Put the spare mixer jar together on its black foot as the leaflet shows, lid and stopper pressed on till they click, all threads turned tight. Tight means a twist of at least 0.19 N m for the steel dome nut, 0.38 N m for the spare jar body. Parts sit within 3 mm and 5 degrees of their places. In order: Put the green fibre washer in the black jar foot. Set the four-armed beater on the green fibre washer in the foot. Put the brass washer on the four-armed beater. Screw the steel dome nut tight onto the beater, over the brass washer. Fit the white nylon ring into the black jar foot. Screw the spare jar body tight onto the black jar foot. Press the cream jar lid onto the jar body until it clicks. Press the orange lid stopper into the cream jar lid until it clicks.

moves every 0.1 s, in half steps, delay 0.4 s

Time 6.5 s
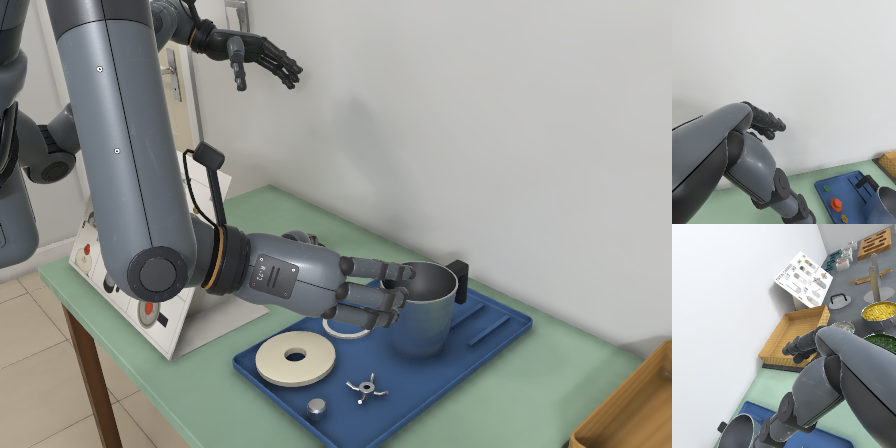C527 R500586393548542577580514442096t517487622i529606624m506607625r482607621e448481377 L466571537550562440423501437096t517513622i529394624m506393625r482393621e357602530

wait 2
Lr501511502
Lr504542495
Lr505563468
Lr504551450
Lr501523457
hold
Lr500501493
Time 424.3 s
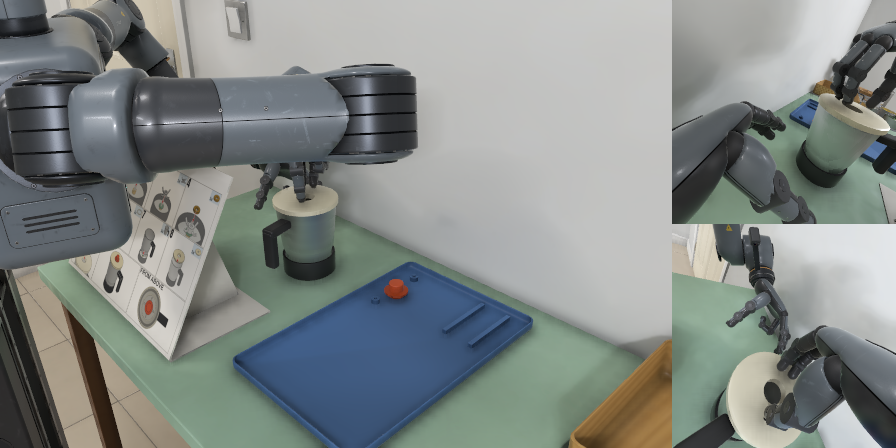C527 R481612507500600500513500599043t517516624i526576625m506576624r487540567e506547398 L470635540501556417400508504096t517513622i529394623m506393625r487460566e390547568

R569508450500524500500i500501500
R575526445500526500500i500501500r500499500
R580542443500526500500
R577558447500526498500e494524455
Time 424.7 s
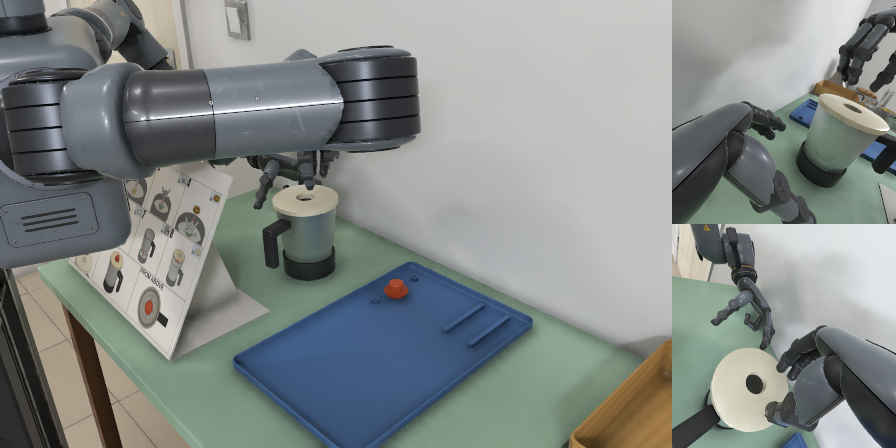C527 R487606503500600500522500598038t517519624i526574625m506574624r487541567e506542393 L470635540501556417400508504096t517513622i529394623m506393625r487460566e390547568

R571568452500526498500
R560574459500524500500
R549576468500520500500
R534570477500516500500
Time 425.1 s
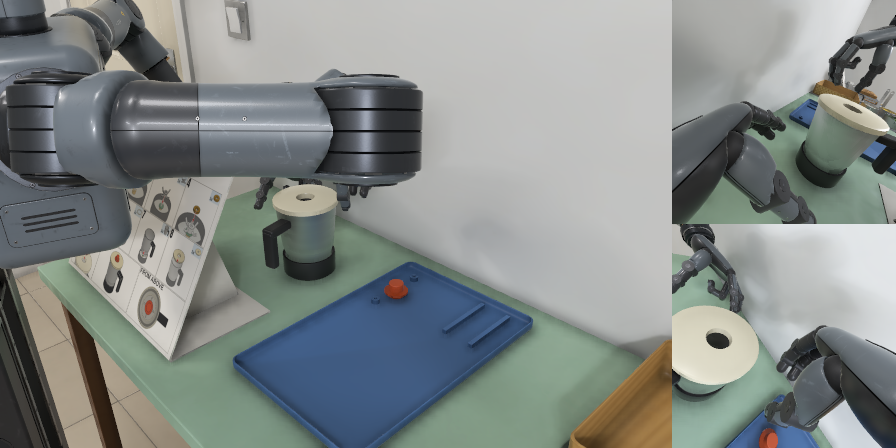C527 R504613491500600500541500591039t517518624i526575625m506574624r487540567e505545381 L470635540501556417400508504096t517513622i529394623m506393625r487460566e390547568

R521560486500512500500
R511548493500508498500
R504534496500506498500
R500518498
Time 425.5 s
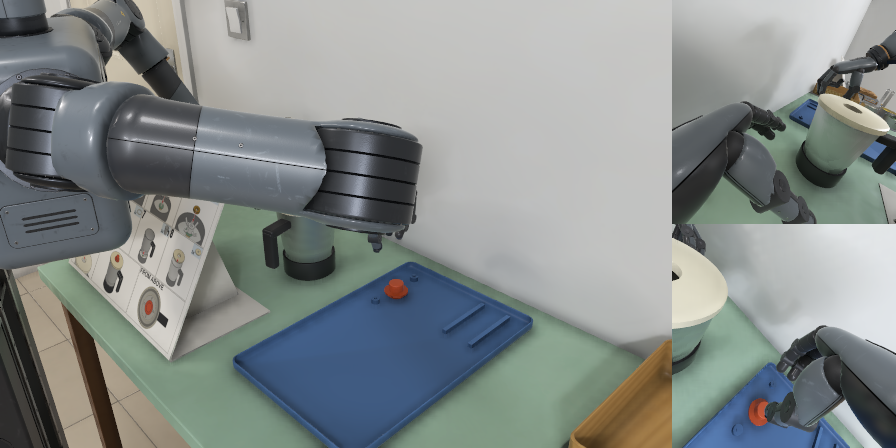C527 R516629483500600500556500583039t517518624i526575625m506574624r487540567e503554375 L470635540501556417400508504096t517513622i529394623m506393625r487460566e390547568

hold
hold
hold
hold
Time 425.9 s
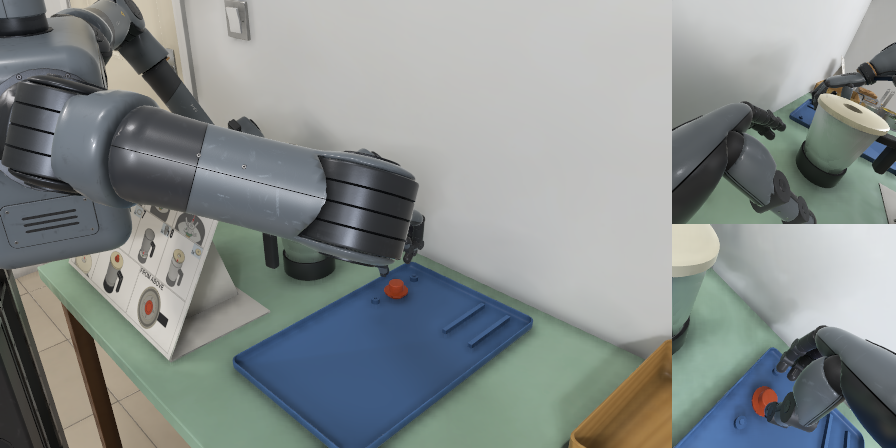C527 R519638481500600500560500580039t517518624i526575625m506574624r487540567e502562375 L470635540501556417400508504096t517513622i529394623m506393625r487460566e390547568

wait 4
R502502498
R503504494
R503508494
R500510496
R500510500e502498504
R500510500e502498504
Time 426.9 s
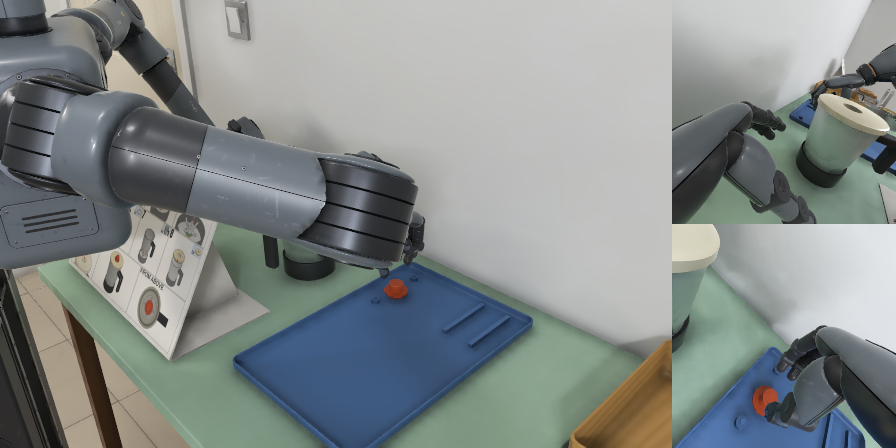C527 R519639481500600500560500580039t517518624i526575625m506574624r487540567e502562375 L470635540501556417400508504096t517513622i529394623m506393625r487460566e390547568

R500510500
R500512500
R500512500
R500510500
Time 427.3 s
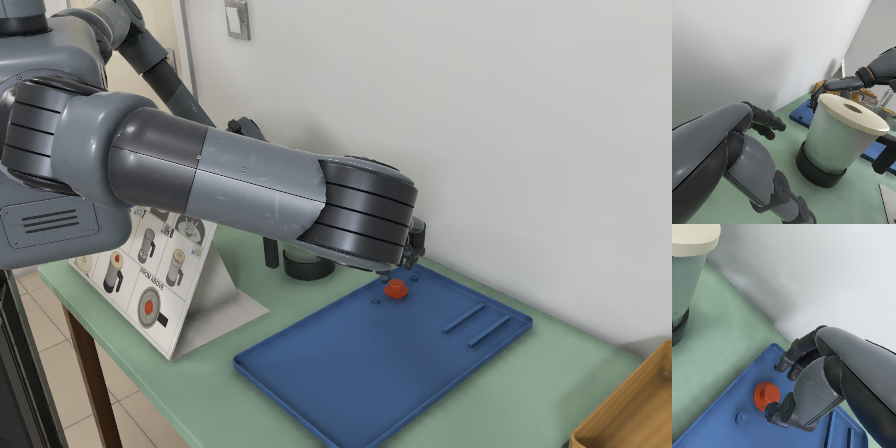C527 R519641480501600500560499580039t517518624i526575625m506574624r487540567e502563374 L470635540501556417400508504096t517513622i529394623m506393625r487460566e390547568

R500510500
R500510500
R498512500
R498512500
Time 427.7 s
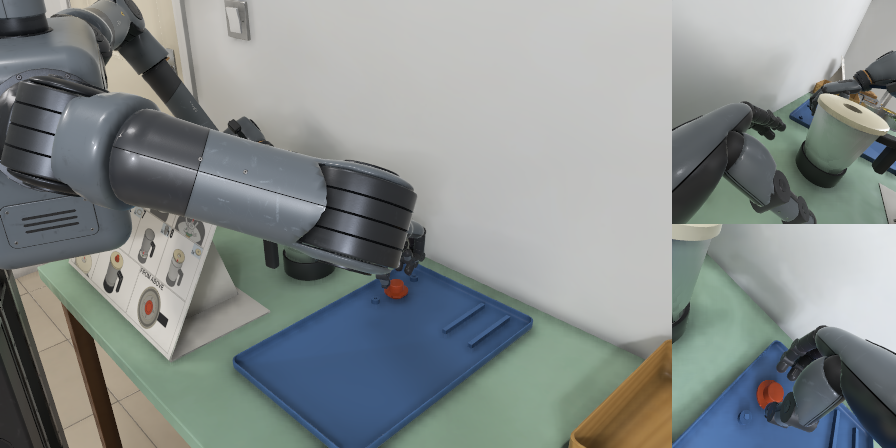C527 R519643480500600500560500580039t517518624i526575625m506574624r487540567e502564375 L470635540501556417400508504096t517513622i529394623m506393625r487460566e390547568

R500510500
R502510500
R500510500
R500510500
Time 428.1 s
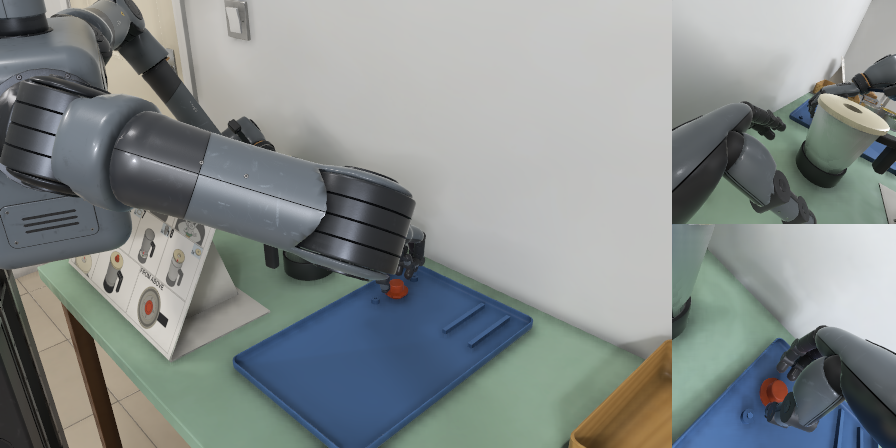C527 R519646480500600500560500580039t517518624i526575625m506574624r487540567e501566375 L470635540501556417400508504096t517513622i529394623m506393625r487460566e390547568

R500508500
hold
hold
hold
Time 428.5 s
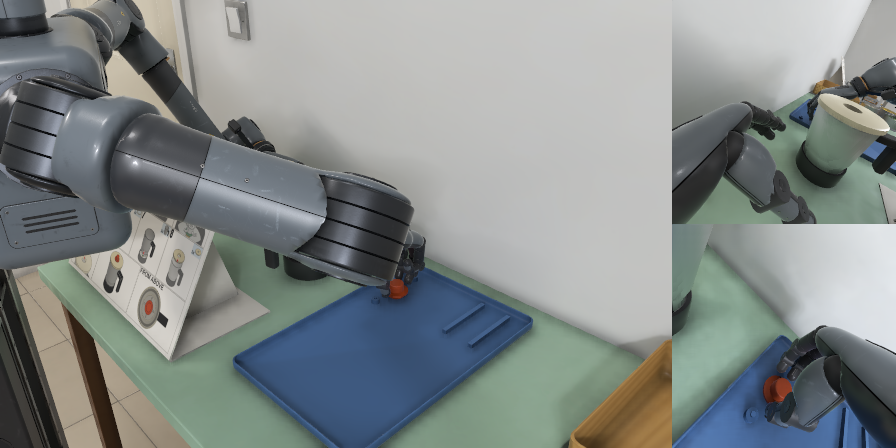C527 R519648481500600500560500580039t517518624i526575625m506574624r487540567e501567376 L470635540501556417400508504096t517513622i529394623m506393625r487460566e390547568

Rt500501500i500499500m500499500
Rt500507500i499493500m500494500
Rt500512500i499488500m500488500
Rt500512500i499489500m500489500
R498502498t500505499i500498499m500497499r500500499
Rt501506498i500500499m500497498r500500498
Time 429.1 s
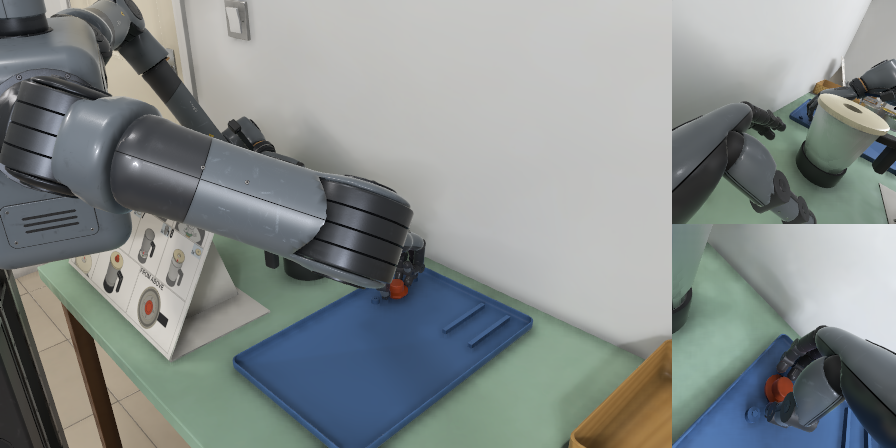C527 R519649481500600500560500580039t517518624i526575625m506574624r487540567e501568376 L470635540501556417400508504096t517513622i529394623m506393625r487460566e390547568

Rt501507498r500500497
Rt501508498i500498500m500495498r500500497
Rt501509498r500500497
hold
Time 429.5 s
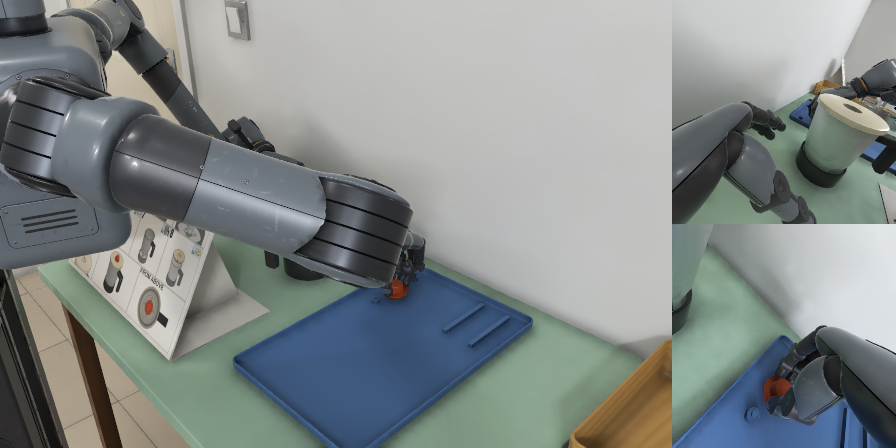C527 R519648481501600500560499580024t517526624i525565625m506568626r487540567e501568376 L470635540501556417400508504096t517513622i529394623m506393625r487460566e390547568

Rt501512497i500495498m500492497r500500497
Rt501513496i500494498m500491497
Rt501514496r500501498
R500500500t501515496i499493499m500490497r500501498
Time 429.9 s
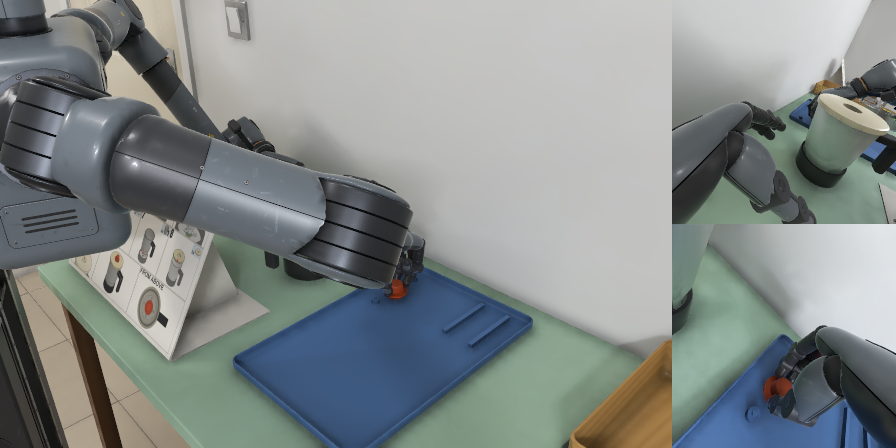C527 R519648480501600500560499580023t517527623i525566624m506569625r487540562e501568376 L470635540501556417400508504096t517513622i529394623m506393625r487460566e390547568

R500494500t501516496
R500478500t502517495i499492498m500489496r500501498
R500460502
R495446508498498500500
R486434519498494500500t502512497i500495498m500492497r500501499e511456509
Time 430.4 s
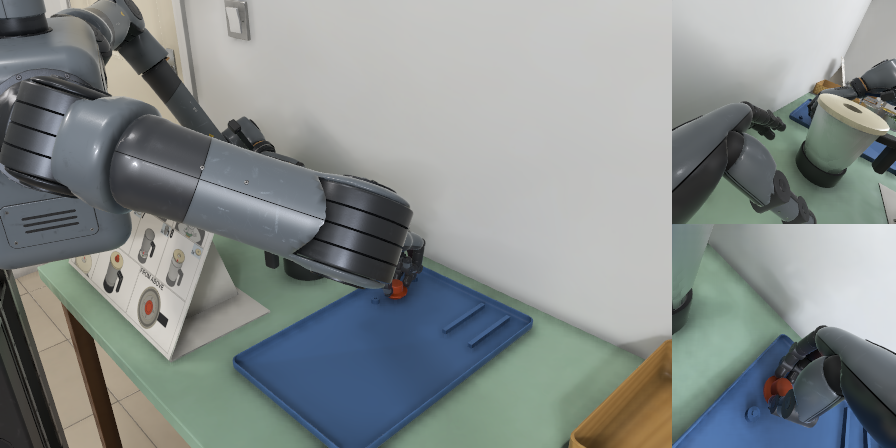C527 R519648480500600500561499580023t517527623i525565625m506569625r487541559e501568376 L470635540501556417400508504096t517513622i529394623m506393625r487460566e390547568

R473422534500488500500e513450515
R462414545500484500500r500501499e514448527
R451410552500482500500t501512497e513446535
R441410553500480502500
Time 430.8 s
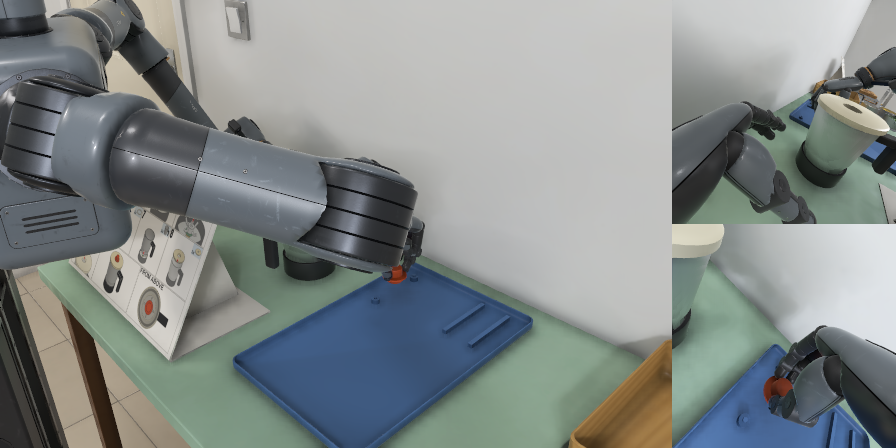C527 R519641481500600500560500580023t516527623i525565625m506569625r487542558e502563375 L470635540501556417400508504096t517513622i529394623m506393625r487460566e390547568

R433422550500478502500
R433434546500478500500
R440452539500480500500
R449468531500484500500
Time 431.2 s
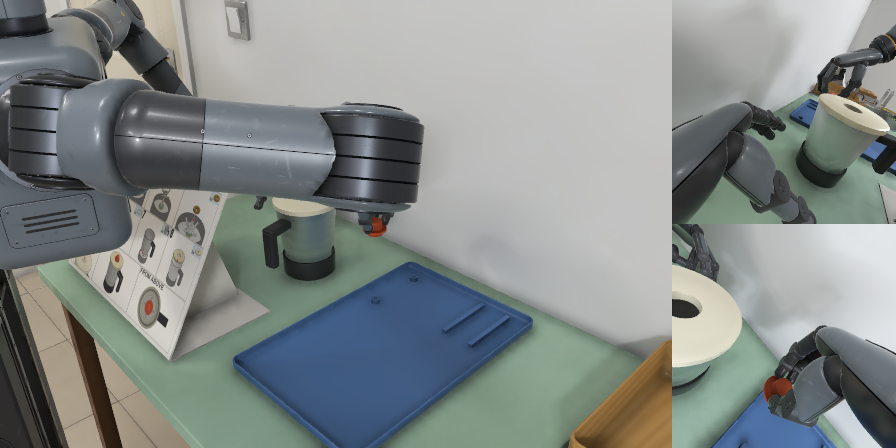C527 R509620492501600500549499587023t517527623i525565624m506569625r486543557e505552380 L470635540501556417400508504096t517513622i529394623m506393625r487460566e390547568

R462490521500488500500
R477506512500490500500
R489510505
hold
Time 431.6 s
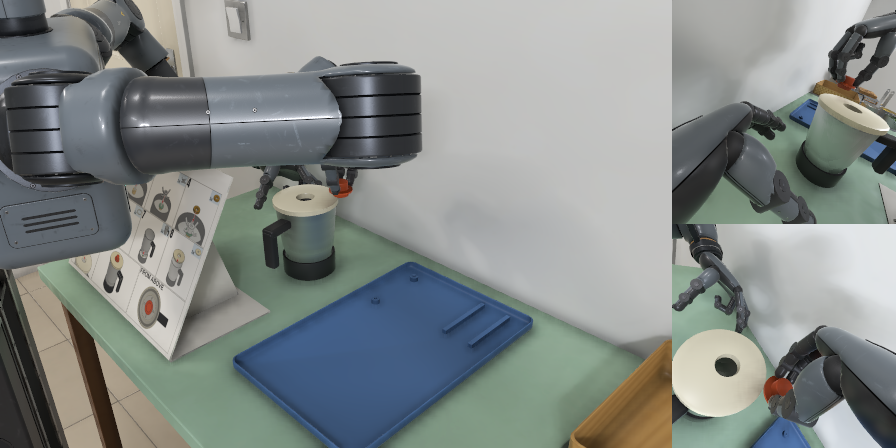C527 R495607501500600500535500594023t516527623i525565624m506569625r486543557e506545389 L470635540501556417400508504096t517513622i529394623m506393625r487460566e390547568

hold
hold
hold
hold
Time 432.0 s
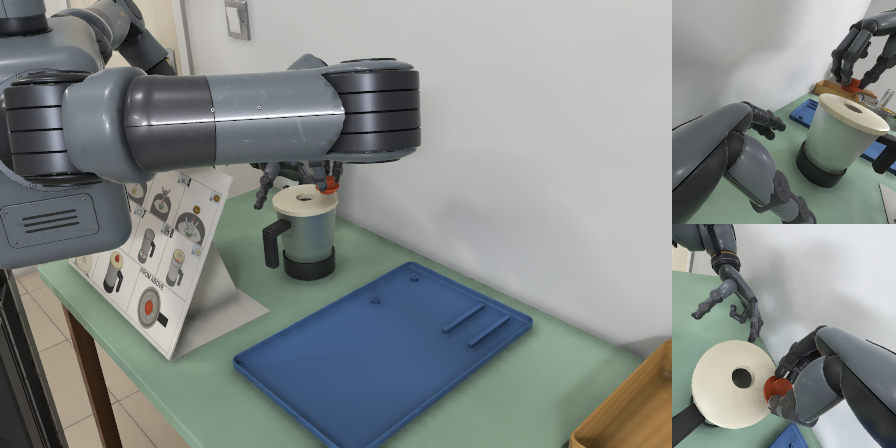C527 R491608503501600500529500596023t516527623i525565624m506569625r486543557e506545392 L470635540501556417400508504096t517513622i529394623m506393625r487460566e390547568

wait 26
R483500506
R467502513
R460504516e502502526
R460504516
R469506513
R479510508
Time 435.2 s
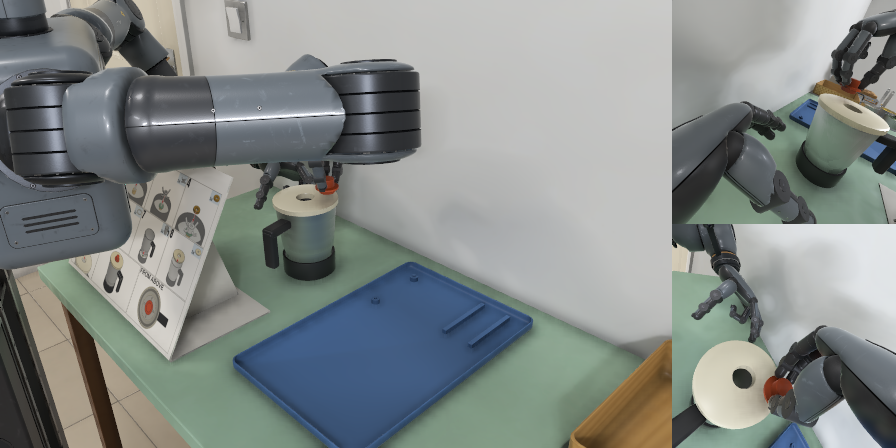C527 R489608504500600500530500596023t516527623i525565624m506569625r486543557e506545393 L470635540501556417400508504096t517513622i529394623m506393625r487460566e390547568

R492506503
hold
R500500500
hold
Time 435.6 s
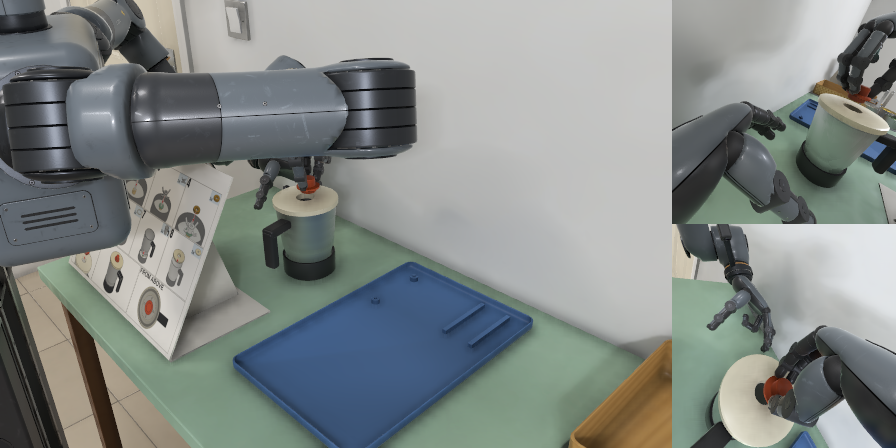C527 R481609507501600500530500596023t516527623i525565624m506569625r486543557e506546399 L470635540501556417400508504096t517513622i529394623m506393625r487460566e390547568

hold
R500500500
R500504500
R500508500
R500510498
R500510498
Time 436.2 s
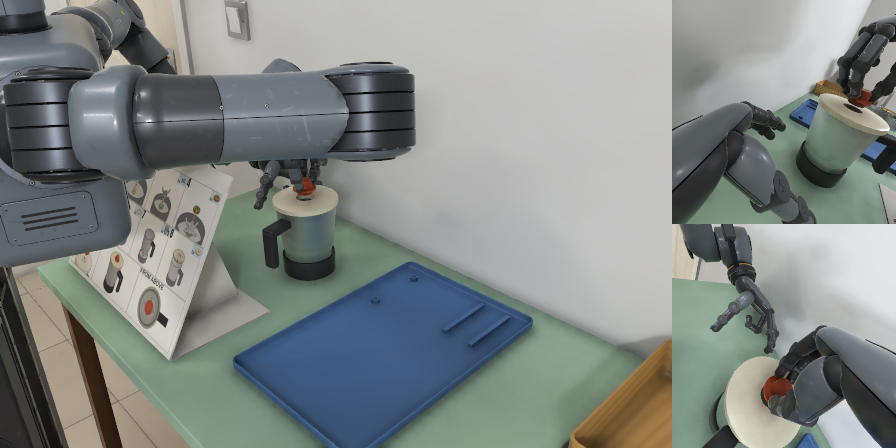C527 R480610508500600500530500596023t516527623i525565624m506569625r486543557e506547400 L470635540501556417400508504096t517513622i529394623m506393625r487460566e390547568

R500510500
R500510500
R500510500
R500508500
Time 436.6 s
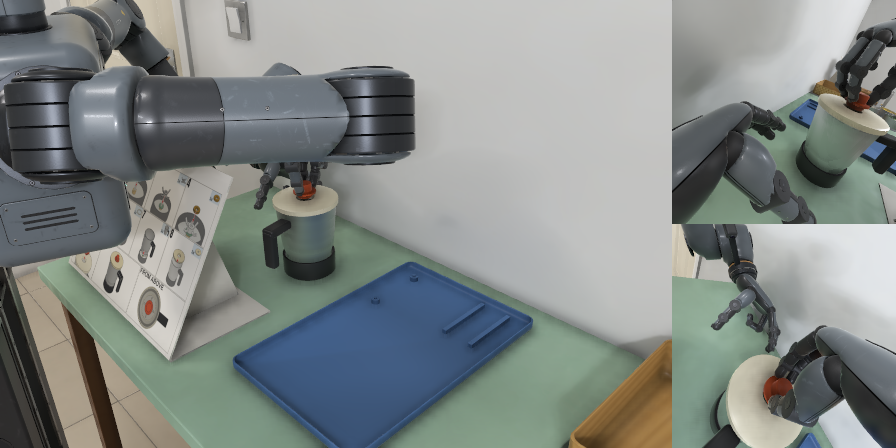C527 R480612507500600500529500596023t516527623i525565624m506569625r486543557e506548400 L470635540501556417400508504096t517513622i529394623m506393625r487460566e390547568

R500508500
R500500500t502514497i500494499m500491497
hold
R500500500
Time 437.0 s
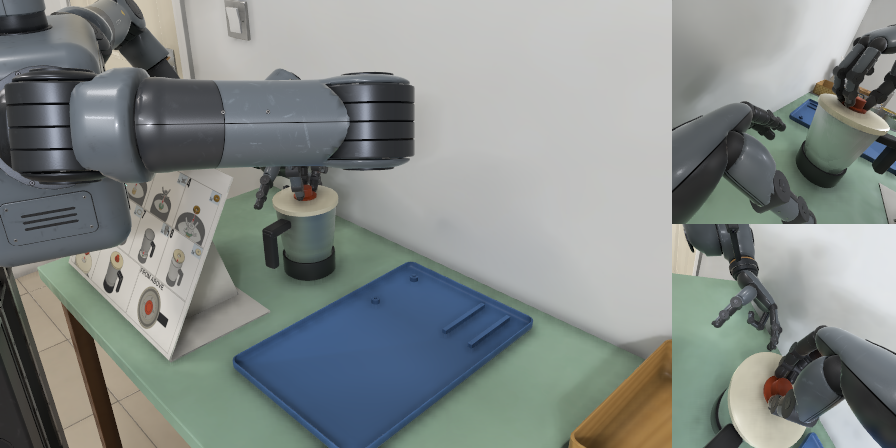C527 R480614508500600500530500596023t516527623i525565624m506569625r486543557e506550400 L470635540501556417400508504096t517513622i529394623m506393625r487460566e390547568

hold
hold
hold
Rt501512497i500495498m500492497
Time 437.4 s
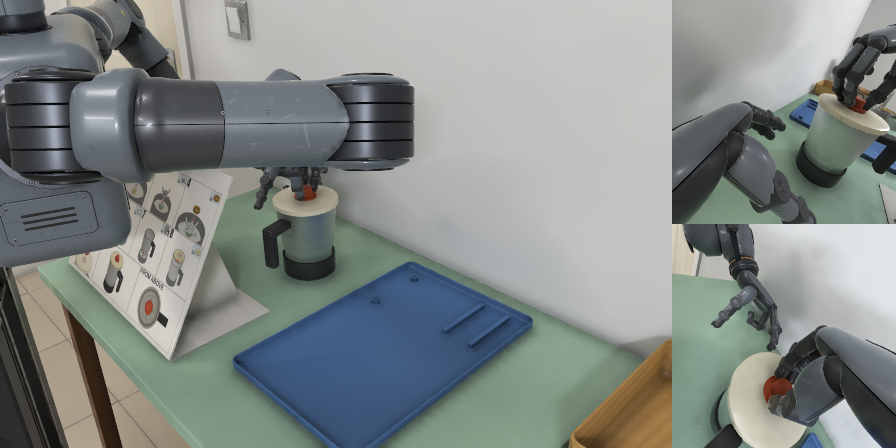C527 R480614508500600500530500596023t517527623i525565625m506569625r486543557e506550400 L470635540501556417400508504096t517513622i529394623m506393625r487460566e390547568

hold
R500504500
R500510500
R500514498t501513496i500494499m500491497
R500518498t502516496m500490497
R500520498t502517495i499492498m500489496
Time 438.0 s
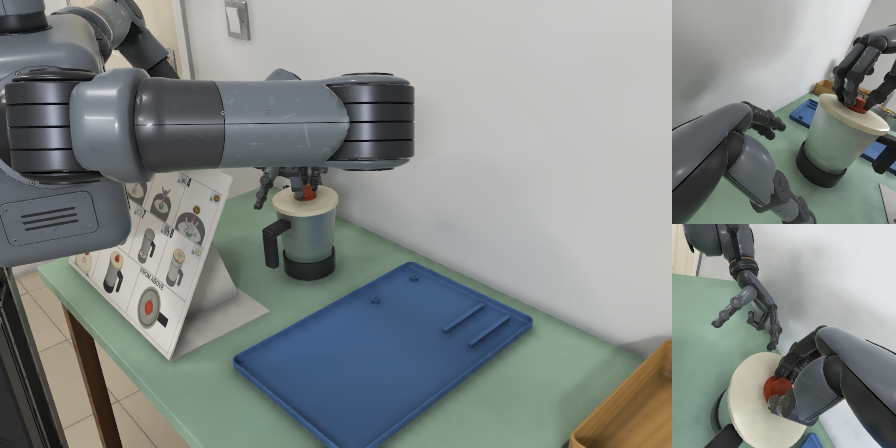C527 R480614508500600500530500596023t517528623i525565624m506569625r486543557e506550400 L470635540501556417400508504096t517513622i529394623m506393625r487460566e390547568

R500522498t502518495
hold
hold
hold
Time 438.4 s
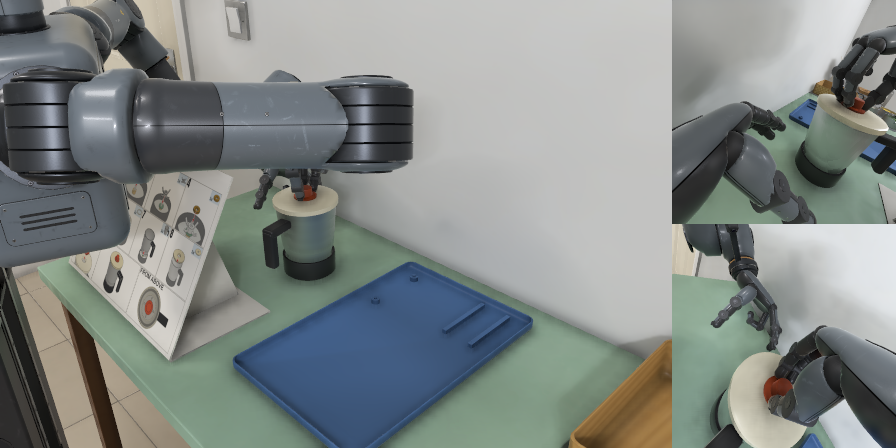C527 R480614508501600501530499596023t516527623i525565624m506568625r486543557e505550400 L470635540501556417400508504096t517513622i529394623m506393625r487460566e390547568

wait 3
R500510498
R500500498t502514496i500495498m500492497r500499502
R500498498t501501499i500504500m500500499r500499505
Rt501492500i501510500m500506499r500497507
Rt500490501i501511501m500507500r500498507
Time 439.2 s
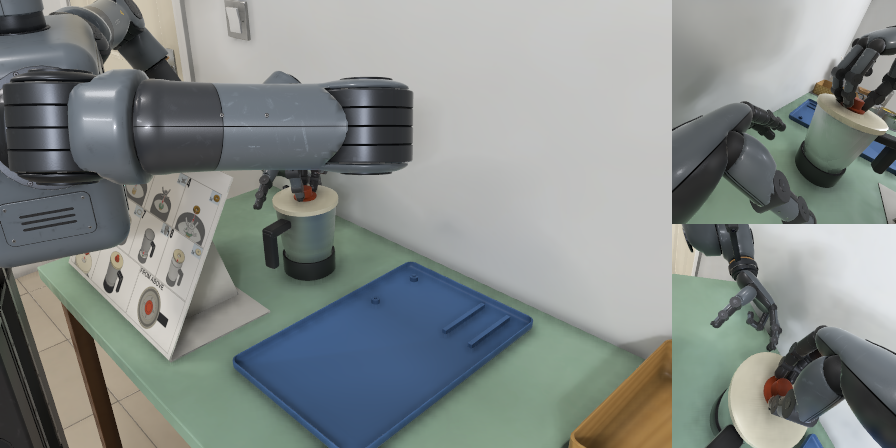C527 R480614508501600501530499596023t516527623i525565624m506568625r486543557e505551400 L470635540501556417400508504096t517513622i529394623m506393625r487460566e390547568

Rt500490500m500507500r500499505
Rt500496500m500503500r500500503
hold
hold
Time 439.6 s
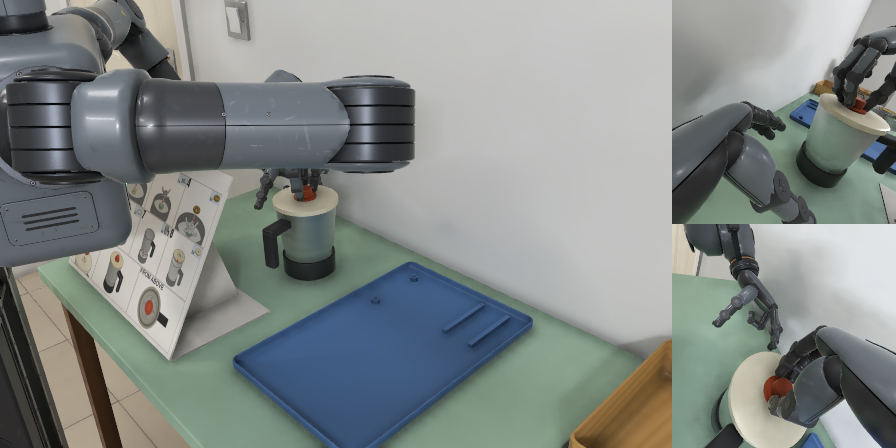C527 R480614507500600500530500596027t517526623i526569624m506570624r487541561e506550400 L470635540501556417400508504096t517513622i529394623m506393625r487460566e390547568

R500496500t500498500i500502500m500502500 L498498500
R500484500t500492500i501508500m500508500 L491490509
R500470500t500487500i501513500m500513500 L484480519
R500460500t500487500i501512500m500512500 L480476522
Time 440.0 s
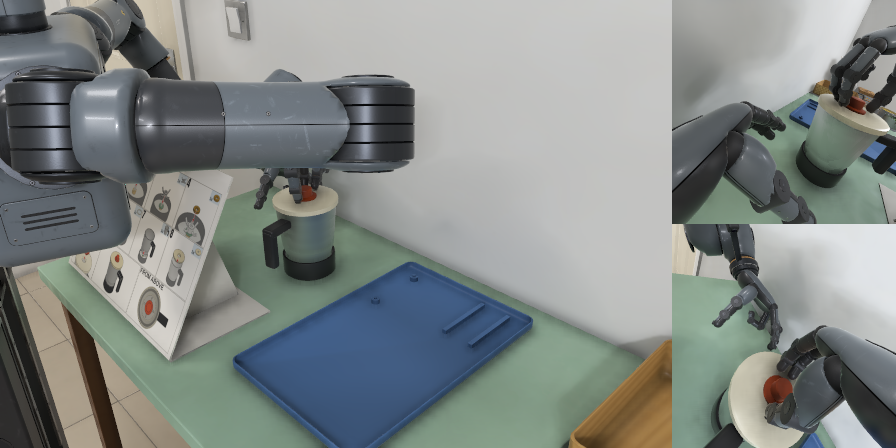C527 R480614508500600500530500596042t517517623i526576625m506576624r487540566e506550400 L470635540501556417400508504096t517513622i529394623m506393625r487460566e390547568

R500452500 L478476522
R502442496e498458496 L480476524
R505434494 L480476522
R513426489 L482478520
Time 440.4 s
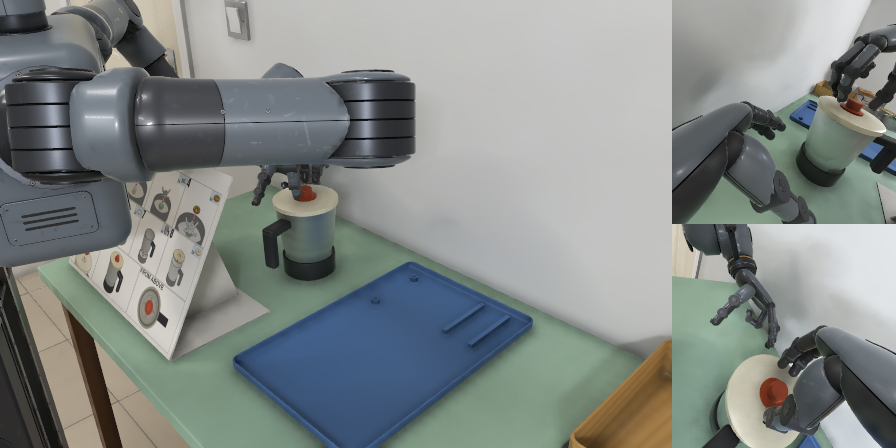C527 R480610508500600500530500596057t517510623i527584625m506584624r487540567e506548399 L469633542501556417400508504096t517513622i529394623m506393625r487460566e388545568

R516424483 L484482517
R518430482 L491490509
R518442484
R513456489 L500500500
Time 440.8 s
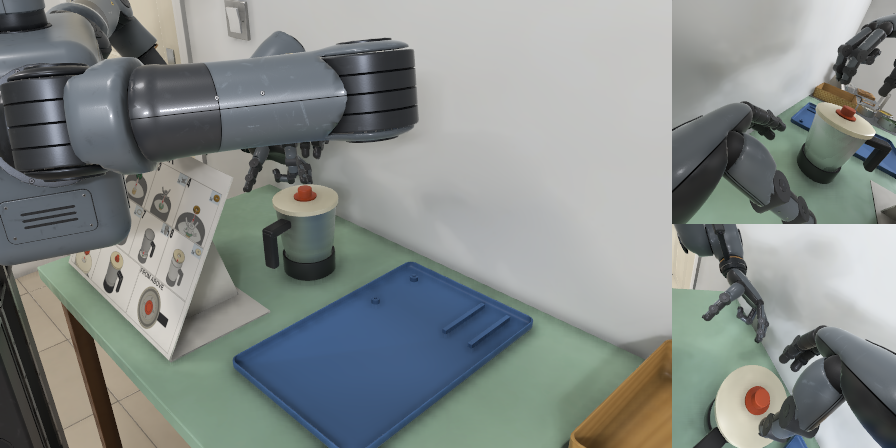C527 R481598507501600500530500596072t517502623i528591625m506591624r487540567e506540398 L464627547502556417400508504096t517513622i529394623m506393625r487460566e384541567

R507468493
R502482496e497486494
Re496488502
hold
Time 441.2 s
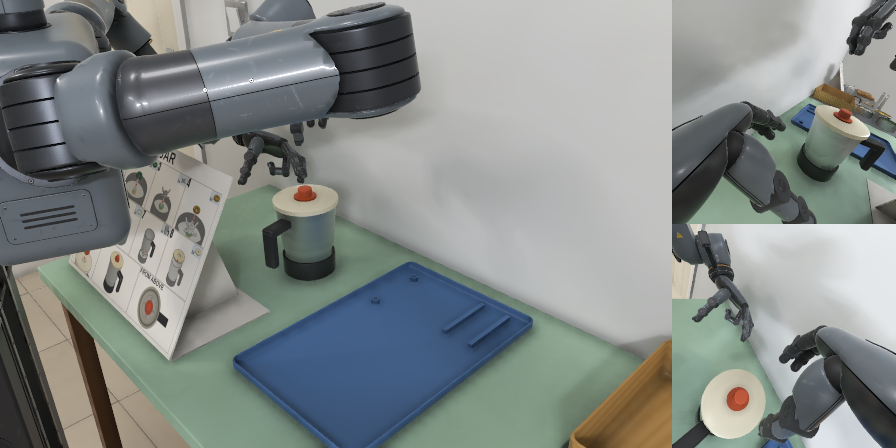C527 R485583503501600500529500596072t517502623i528591625m506591624r487540567e505532392 L462625549501556417400508504096t517513622i529394623m506393625r487460566e383539567

R502500500
hold
hold
hold
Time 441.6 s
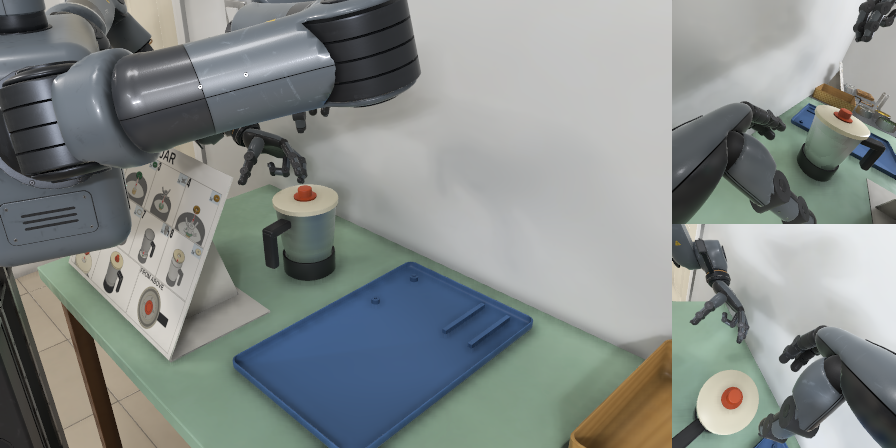C527 R485579502501600500529500596072t517502623i528591625m506591624r487540567e504529391 L462625549501556417400508504096t517513622i529394623m506393625r487460566e382540567

hold
hold
hold
hold
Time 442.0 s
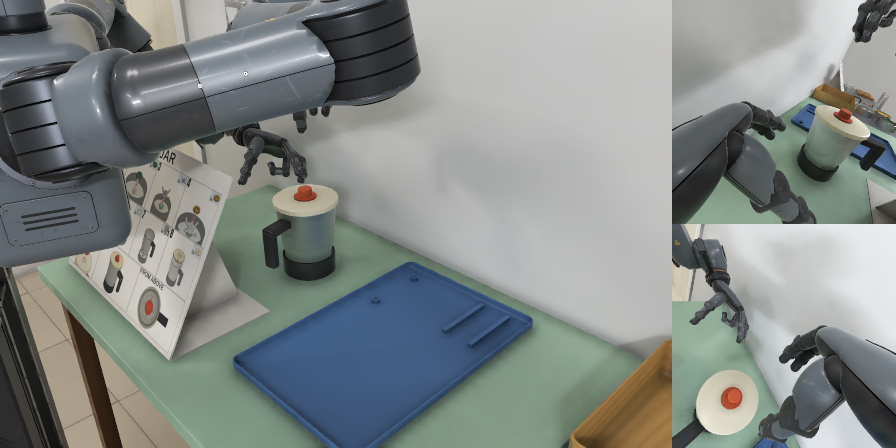C527 R486579502501600500529500596072t517502623i528591625m506591624r487540567e504529391 L462625549501556417400508504096t517513622i529394623m506393625r487460566e382540567

hold
hold
hold
hold
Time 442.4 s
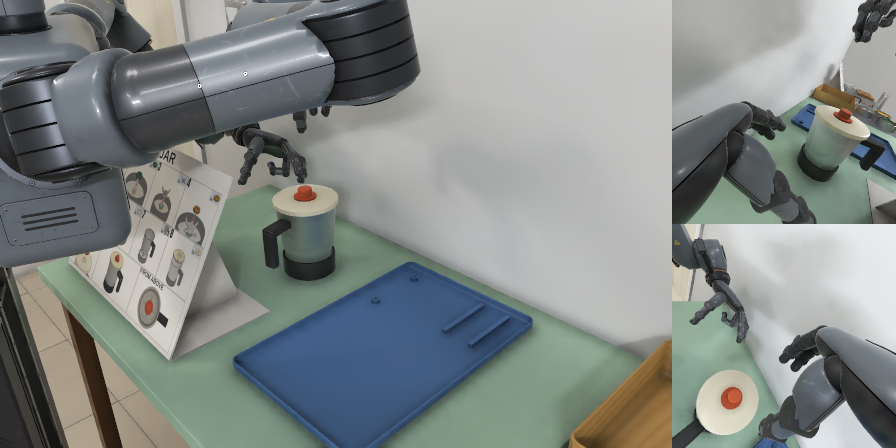C527 R486579502501600500529500596072t517502623i528591625m506591624r487540567e504529391 L462625549501556417400508504096t517513622i529394623m506393625r487460566e382540567

hold
hold
hold
hold
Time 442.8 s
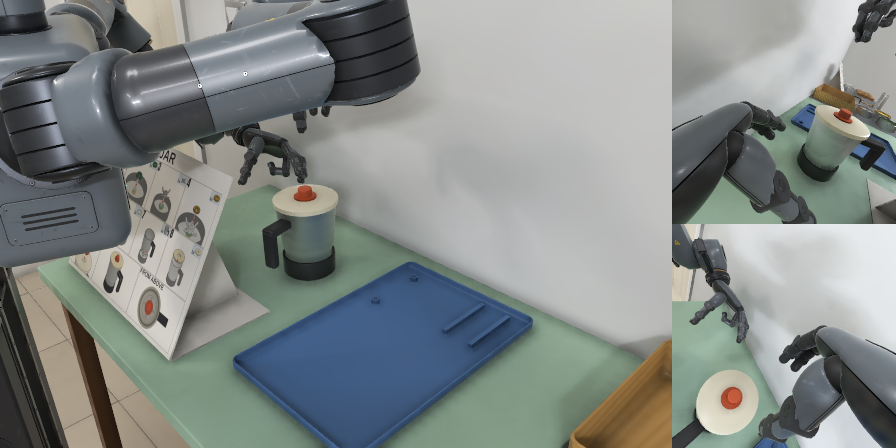C527 R486579502501600500529500596072t517502623i528591625m506591624r487540567e504529391 L462625549501556417400508504096t517513622i529394623m506393625r487460566e382540567

done
